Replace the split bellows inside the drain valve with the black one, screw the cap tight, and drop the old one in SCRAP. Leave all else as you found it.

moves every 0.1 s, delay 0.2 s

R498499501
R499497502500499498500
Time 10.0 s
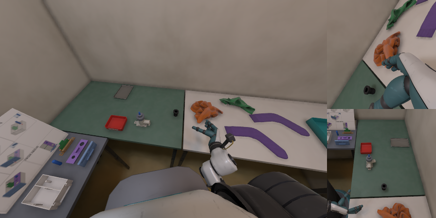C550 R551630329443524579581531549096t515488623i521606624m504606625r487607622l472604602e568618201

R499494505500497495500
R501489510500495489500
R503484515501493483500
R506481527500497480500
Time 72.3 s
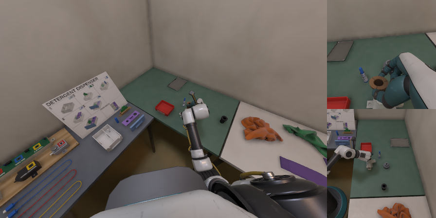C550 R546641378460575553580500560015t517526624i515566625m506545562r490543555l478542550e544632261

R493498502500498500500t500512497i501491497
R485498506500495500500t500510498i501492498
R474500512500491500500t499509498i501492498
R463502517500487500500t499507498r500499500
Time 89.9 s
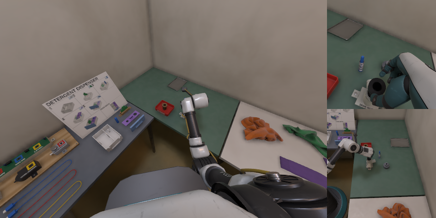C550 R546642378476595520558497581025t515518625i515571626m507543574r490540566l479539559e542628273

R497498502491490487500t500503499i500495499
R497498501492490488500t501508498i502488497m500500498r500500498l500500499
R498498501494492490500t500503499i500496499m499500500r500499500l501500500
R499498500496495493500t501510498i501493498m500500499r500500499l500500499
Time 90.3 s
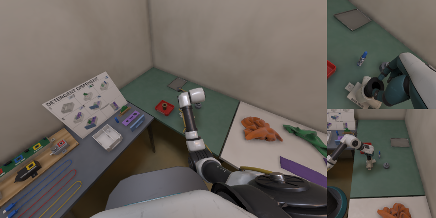C550 R545642379493600504544499590009t515528624i516560625m507543573r490540566l479539559e537625280

R499499499498498496500t500501501i499506502m500500502r500500501l500500501
Rt500503500i500499500m500501500l500499500
R499498499500500500500t499497501i499506501m500500501l500500501
hold
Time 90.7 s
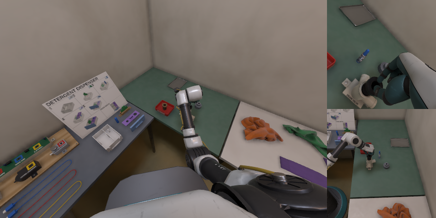C550 R545643379500600500539500592003t516533624i516559625m506543574r490540565l478539559e536624282

Rm500500501
R499499499
R499501499
R499504499
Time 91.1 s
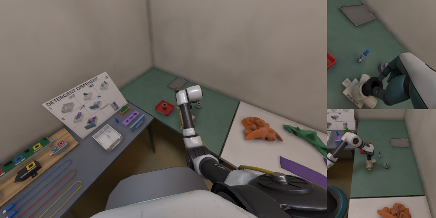C550 R545643379500600500539500592007t515531624i515562625m506543574r490540566l478539560e536623282

R499507498
R499509498t500498500i500503500
R499512497t500498500
R499515497
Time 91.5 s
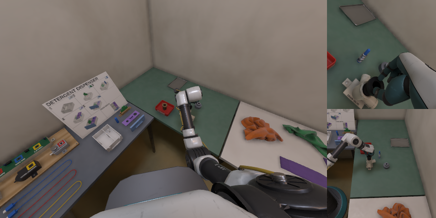C550 R545644379500600501540500592009t515530624i516562625m506544575r490540566l478539560e536624282

R500518497t499498500i499503501
R500519497t499498501
R500518497t500503500i500499500m500500499l501500499
R499516497t500510498i501493498m500500497r500500497l501500497
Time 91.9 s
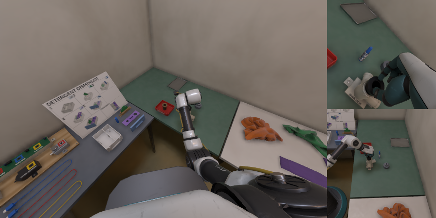C550 R545649379500600501539499592009t516530624i516563625m506544575r490540566l478539560e536625280

R499513498t501514496i502489497
R499510498t500509497i501492498m500500497r500500497
Rt500502499i500499500m500500497r500500497l501500497
Rt499491502i498511503m500500502r500500502l500500502
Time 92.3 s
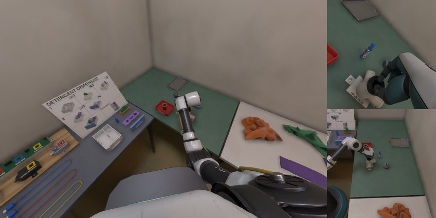C550 R545652379500600501540500592000t516537622i517554622m506544572r490540563l479539557e536625279

Rt498489503m500500502r500500502l500500502
Rt498488503l500500503
Rt498481503i498515502m500500502r500500502l500500502
R499500499t498469502i498529502
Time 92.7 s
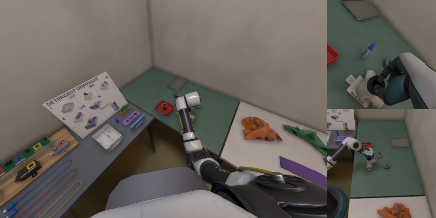C550 R545653379499600501540500592000t516535623i516557623m507544573r490540564l479539558e536625279

R499495498t498467500i498531501
R499486498t499478499i499524500
R499477499t500501499i500501500
R499477499t501510500i501493500
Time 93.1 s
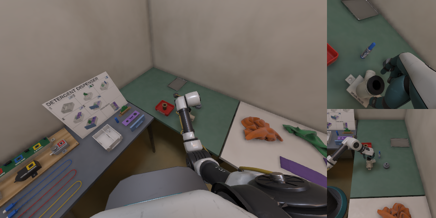C550 R545652378500600500540500592044t514506625i514585625m507544574r490540566l479539560e536625279

R499482499t501511500i501491500
hold
hold
hold
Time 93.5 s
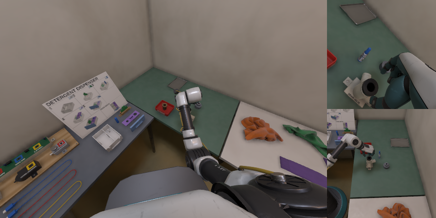C550 R545644378500600500539500592035t515513624i515581625m507544574r490540566l479539560e536624281

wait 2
Rt500497501i500504501m499500504
Rt500489502i503512502m499505523
R499498499t500481501i505520501m498523542
Rt500478498i506520498m498554544
Ri506513497m499551527
